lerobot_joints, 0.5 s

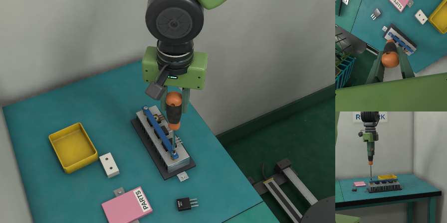R joints -6 23 118 0 39 97, 696 66 222, 0 0 -100, 100 -1 0, 31. Torso joints 599. Base. Camera 625 533 769, 12 -64 -76, -99 -17 -1
{"j1.pos": -6.0, "j2.pos": 23.4, "j3.pos": 118.0, "j4.pos": -0.1, "j5.pos": 38.5, "j6.pos": 97.0, "grip.pos": 30, "t1.pos": 598.7, "forward.pos": 0.0, "left.pos": 0.0, "turn_left.pos": 0.0}

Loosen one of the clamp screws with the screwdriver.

{"j1.pos": -6.2, "j2.pos": 23.8, "j3.pos": 117.9, "j4.pos": 0.0, "j5.pos": 38.2, "j6.pos": 50.2, "grip.pos": 0, "t1.pos": 598.3, "forward.pos": 0.0, "left.pos": 0.0, "turn_left.pos": 0.0}
